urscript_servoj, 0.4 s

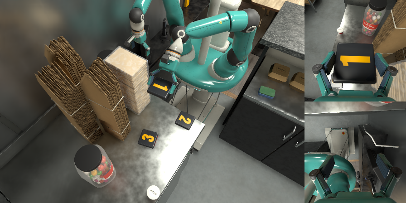R joints -1 -5 119 -22 68 10, 340 -279 191, 0 0 -100, 0 -100 0, 96. L joints -39 24 88 -65 54 -109, 589 32 339, 78 11 -62, 13 -99 0, 89. Torso joints 573. Camera 1017 329 1049, -42 -34 -84, -58 81 -3
servoj([-0.0169, -0.0909, 2.0797, -0.3781, 1.1867, 0.1662]) # right
rq_move(0) # right
servoj([-0.6805, 0.4206, 1.5409, -1.1278, 0.9443, -1.8995]) # left
rq_move(19) # left
set_torso([0.573])

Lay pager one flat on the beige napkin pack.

servoj([-0.0167, -0.0913, 2.0801, -0.3785, 1.1858, 0.1662]) # right
servoj([-0.7917, 0.3429, 1.4913, -0.9084, 0.8995, -2.2373]) # left
rq_move(45) # left
